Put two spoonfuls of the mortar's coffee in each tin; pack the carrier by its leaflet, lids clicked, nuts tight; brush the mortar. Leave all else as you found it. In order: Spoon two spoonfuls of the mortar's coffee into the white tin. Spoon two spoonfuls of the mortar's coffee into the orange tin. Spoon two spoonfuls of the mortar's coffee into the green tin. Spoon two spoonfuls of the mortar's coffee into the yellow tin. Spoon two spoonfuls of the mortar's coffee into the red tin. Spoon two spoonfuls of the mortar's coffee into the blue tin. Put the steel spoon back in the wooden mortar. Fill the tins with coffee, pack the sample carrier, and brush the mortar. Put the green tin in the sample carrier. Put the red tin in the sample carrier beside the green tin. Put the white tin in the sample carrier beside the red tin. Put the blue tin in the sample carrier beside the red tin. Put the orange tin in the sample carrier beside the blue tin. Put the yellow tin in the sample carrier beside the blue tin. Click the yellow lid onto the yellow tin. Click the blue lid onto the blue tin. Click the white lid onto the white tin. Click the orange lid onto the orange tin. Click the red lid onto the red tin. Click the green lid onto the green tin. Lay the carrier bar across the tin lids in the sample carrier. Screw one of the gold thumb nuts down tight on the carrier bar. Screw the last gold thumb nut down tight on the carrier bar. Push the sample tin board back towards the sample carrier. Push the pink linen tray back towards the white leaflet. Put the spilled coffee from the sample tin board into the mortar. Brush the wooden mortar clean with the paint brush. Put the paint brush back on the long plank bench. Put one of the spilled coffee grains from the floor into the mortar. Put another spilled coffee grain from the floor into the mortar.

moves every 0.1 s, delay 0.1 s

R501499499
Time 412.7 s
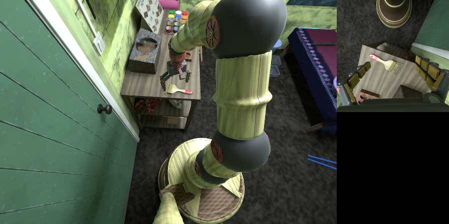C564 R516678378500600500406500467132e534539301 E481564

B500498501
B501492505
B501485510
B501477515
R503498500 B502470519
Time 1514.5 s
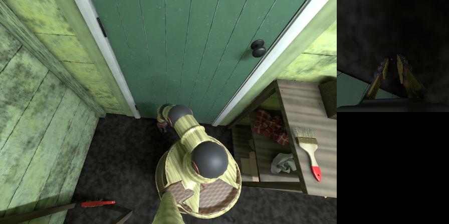C564 R491868372500600500410500456028e505699341 E475564

hold
hold
hold
R501501500500500500483
hold
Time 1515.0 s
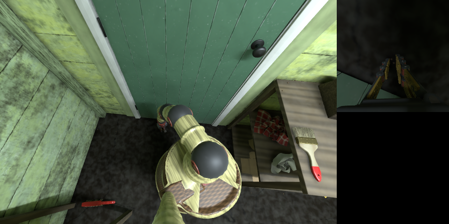C564 R491868372500600500410500456018e505699341 E475564

hold
hold
hold
hold
R501495499
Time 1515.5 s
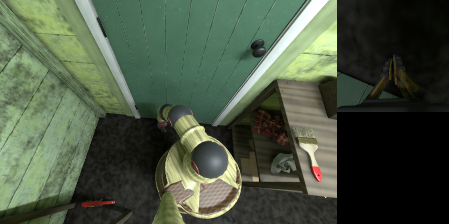C564 R491868371500600500410500456003e505700341 E475564

R501488497
R504477491
R509465482
R512464477e492458516
R510472481
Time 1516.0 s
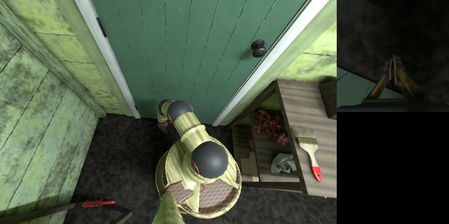C564 R493859367500600501410500456003e503688344 E475564

R508480485
R507482487
R507482487
R507481486
R507479486
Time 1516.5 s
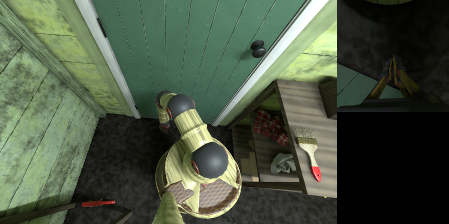C564 R497848358500600500410500456003e501674349 E475564

R508476486
R508474486
R508473486500501500500
R510469489500502500500
R513462492499502500500
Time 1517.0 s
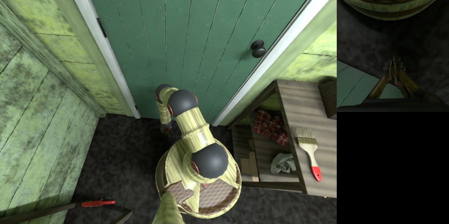C564 R502833350500600501410500457003e502658350 E475564

R514455496499503500500
R517448501500505500500
R522443506499507499500
R526441509499508499500
R528441510499509500500
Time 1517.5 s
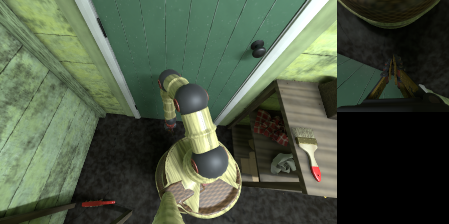C564 R511806350500600501406500465003e511629354 E475564

R531442510499509500500
R533443510500510499500
R535444508500511499500
R537445507499511499500
R538446506499511500500
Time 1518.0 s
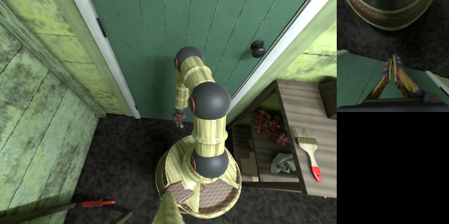C564 R529776355499600501401500483003e531599351 E475564

R539446504499512500500
R540447502499512500500
R541448501499512500500
R541448500499512500500
R542448497500513500500
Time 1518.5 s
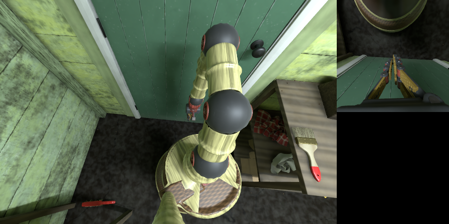C564 R550747356500600500400500505003e550572337 E475564

R543448495500513500500
R543449493499513500500
R543449491499513499500
R543450488499513499500
R543450486499513499500
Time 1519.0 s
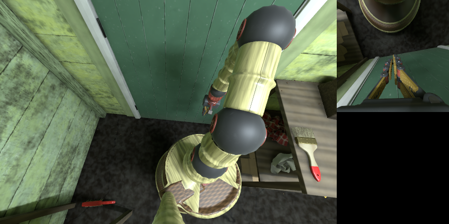C564 R570723353499600501404499526003e559555319 E475564

R542450484499513499500
R542450483498513499500
R542450483498513499500
R544452485499513499500
R547453489499513499500
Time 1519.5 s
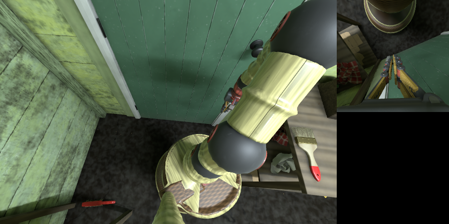C564 R595694344499600501414499551003e561538292 E475564

R550454494499512499500
R552456498499511499500
R552457500498511500500
R552457502498510500500
R553458502499509499500
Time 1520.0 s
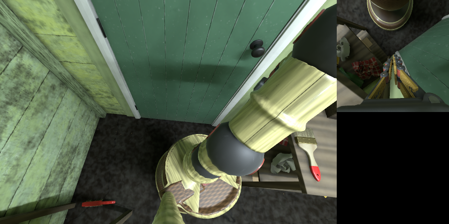C564 R622670342499600500427499568003e564535287 E475564

R554460501500509499500
R556462501500508499500
R557463501499508499500
R558465500499508499500
R559466499500507499500
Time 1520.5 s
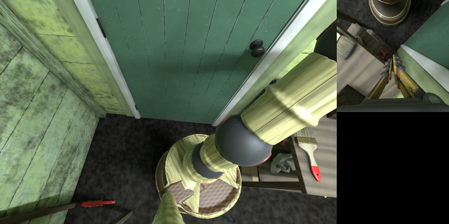C564 R651650342499600500439499579003e576537289 E475564

R559468497500507499500
R560470496500507499500
R561472496501507497500
R561473494502506495500
R560474492503506493500
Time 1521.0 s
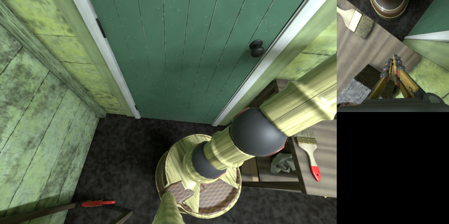C564 R680636341500600501448499586003e590543292 E475564

R561476491504506492500
R562479490504506490500
R562483489504506490500
R562488489505506490500
R563492489505505489500
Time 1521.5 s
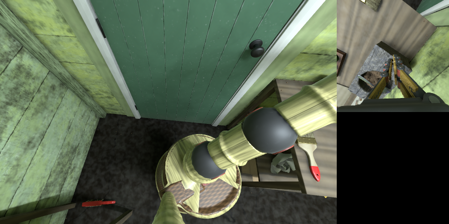C564 R716625336515599507459500591003e610555292 E475564

R559498490504505489500
R553502493503504490500
R539506497502503492500
R523507500502501494500
R510503501
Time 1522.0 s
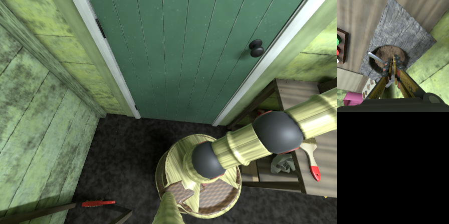C564 R741626333529595511465500594003e621567292 E475564

R502499500
hold
hold
Re504521502
Re504521502
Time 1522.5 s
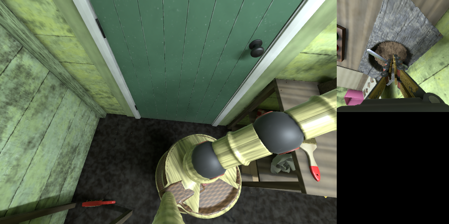C564 R744627333532594512465500594003e622568292 E475564

Re504521502
Re504521502
hold
Re504520502
R497498500
hold
Re503519501
Re504520501
R499499499
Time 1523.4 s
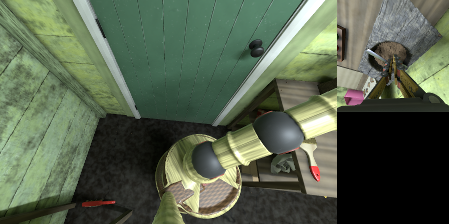C564 R744627333532594512465500594003e622567292 E475564

Re504520501
Re504520501
Re504521502
hold
hold
R499498500500500499521
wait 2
R498499499
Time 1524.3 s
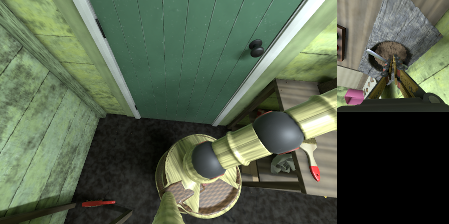C564 R744627333533594512465500594004e621567292 E475564

hold
hold
hold
hold
hold
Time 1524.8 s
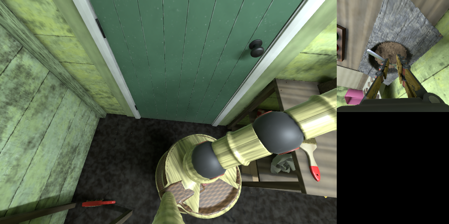C564 R744627333533594512465500594024e621566292 E475564

hold
R494493498500500501500
R487488495499500503500
R472488489498500505500
R457493484497500508500
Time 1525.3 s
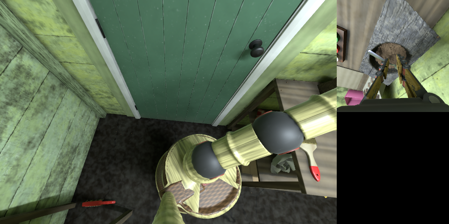C564 R740625331530595511465500594024e618562291 E475564

R446495480496500510500
R441498478496500512500
R439499477495500512500
R439500477495500513500
R439499478496500512500
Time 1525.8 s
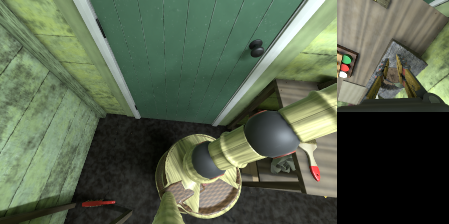C564 R711624320512599504465500594024e601547285 E475564

R439499477496500511500
R438498476
R437499478
R435498485499499502500
R435498496499496502500
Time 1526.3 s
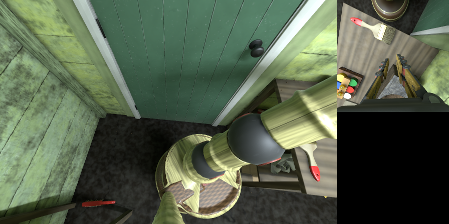C564 R677624309501600501465500594024e575533277 E475564

R438499512499492501500
R441499526500489501500
R443499535500487502500
R444498538500486502500
R445498539500485501500
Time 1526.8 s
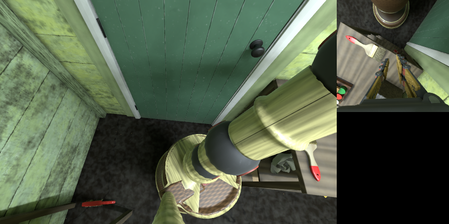C564 R649624318501600500451501587024e557529273 E475564

R445499540501484501500
R445501539501483502500
R445503538501483502500
R446510537501483501500
R446517535501483501500
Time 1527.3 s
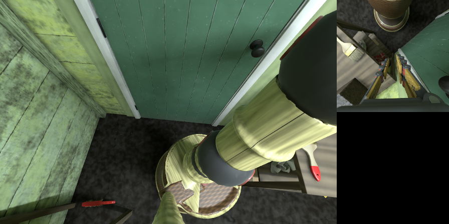C564 R617625342501600499425501566024e545528270 E475564

R447523532501484502500
R448527530501484502500
R448531526501484502500
R448534523502485501500
R448536520502485501500
